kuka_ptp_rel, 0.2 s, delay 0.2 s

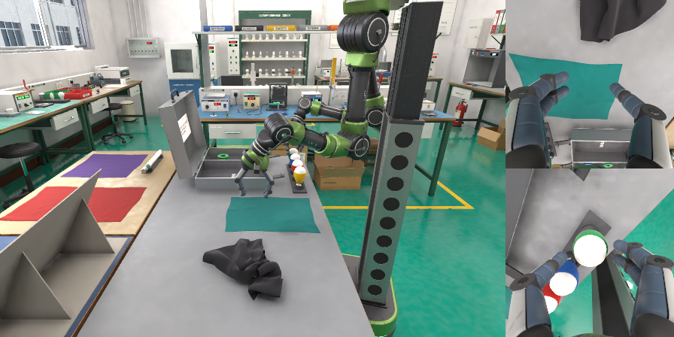R joints 2 -25 125 35 -80 121, 338 -168 104, -1 0 -100, -54 -84 0, 67, tips 0 -43 145, 12 42 146, -12 42 146. L joints 46 -8 122 20 -78 151, 372 462 164, 2 0 -100, 97 25 2, 60, tips 0 39 146, 12 -38 147, -12 -38 147. Torso joints 715. Base. Camera 119 1344 634, 26 -88 -39, -96 -28 -1

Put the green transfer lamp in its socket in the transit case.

R: GRIP(67.5)
L: GRIP(59.8)
